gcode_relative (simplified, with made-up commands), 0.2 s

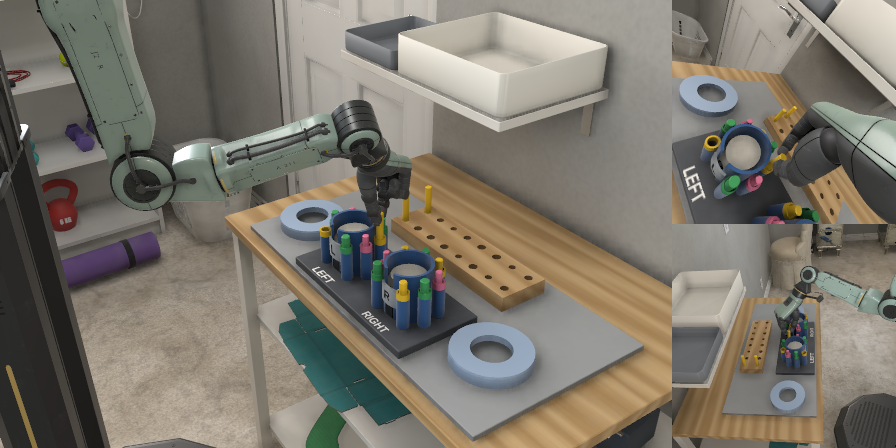R 529 85 158, 2 1 -100, 61 79 2, 1, tips 19 42 148, 22 70 150, 8 54 76, -14 51 68. Base. Camera 259 -1115 857, 13 85 -51, 98 -17 -4

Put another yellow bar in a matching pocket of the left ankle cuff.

G91 G1 X0.1 Y0.2 Z-22.7 A0.0 B0.0 C0.0 S0.6
